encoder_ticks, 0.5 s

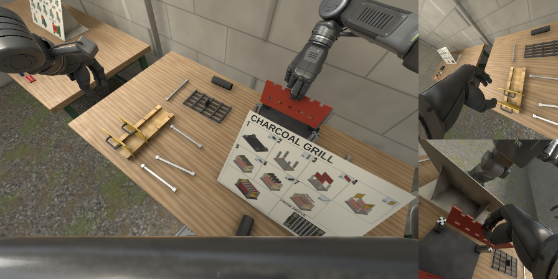R joints 94 36 -104 57 130 -105 -123, 478 -270 1047, -2 1 -100, -82 58 2, 0, tips 14 40 123, 23 54 124, 6 53 124, -10 43 56, -22 42 51. L joints 126 69 -124 123 67 -64 65, 440 300 1103, 0 0 -100, -100 -9 0, 40, tips 15 -19 124, 23 -74 125, 6 -74 125, -10 -40 66, -22 -39 59. Torso joints 381. Base. Head 0 58. Camera 62 0 1458, 53 0 -85, 0 -100 0
3122,2463,866,2699,3532,858,648,0,14,40,123,23,54,124,6,53,124,-10,43,56,-22,42,51,3479,2837,640,3452,2808,1317,2783,40,15,-19,124,23,-74,125,6,-74,125,-10,-40,66,-22,-39,59,381,0,0,2048,2049,2709

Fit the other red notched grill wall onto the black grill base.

3115,2479,867,2716,3525,872,649,0,16,56,117,22,47,121,5,45,119,-10,43,56,-21,41,52,3479,2838,639,3453,2808,1317,2783,40,15,-20,124,23,-74,125,6,-74,125,-10,-40,66,-21,-39,58,381,0,0,2048,2049,2708
